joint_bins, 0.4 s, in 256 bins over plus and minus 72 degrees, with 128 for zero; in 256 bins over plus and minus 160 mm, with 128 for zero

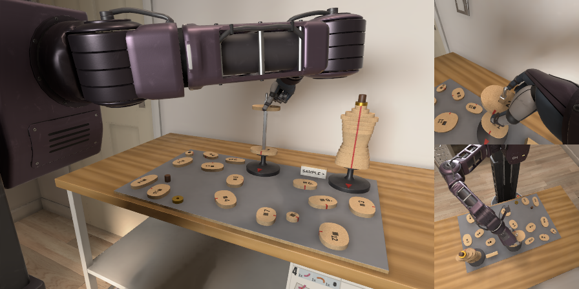R joints 98 58 -99 80 108 -46 21, 600 -246 221, -3 47 -88, 100 6 0, 36, tips 13 5 105, 12 71 105, 5 38 53, -8 36 47, -18 35 42. Torso joints 666. Base. Camera -207 -422 360, 87 37 -31, 39 -92 -1

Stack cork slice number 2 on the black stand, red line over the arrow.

109 126 129 124 128 143 120 67 128 128 128 128 128 128 128 128 128 128 128 128 128 128 128 128 128 128 128
